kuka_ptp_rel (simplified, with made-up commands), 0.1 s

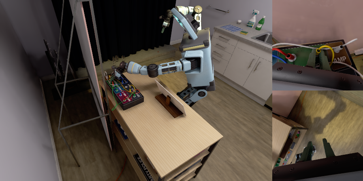R joints 14 131 20 111 -57 71 -150, 441 -371 360, 25 0 -97, 1 -100 0, 33. L joints 99 29 -84 45 43 -55 61, 775 402 100, 61 35 -71, 49 -87 -1, 13. Torso joints 444. Base. Camera 92 1524 1086, 26 -70 -66, -94 -34 0

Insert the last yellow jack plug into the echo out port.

R: PTP_REL {A1 0.09, A2 -0.03, A3 -0.02, A4 0.05, A5 -0.01, A6 0.03, A7 0.02}
L: PTP_REL {A1 -0.37, A2 0.12, A3 -0.03, A4 0.29, A5 -0.35, A6 0.17, A7 0.46}
L: GRIP(0.5)
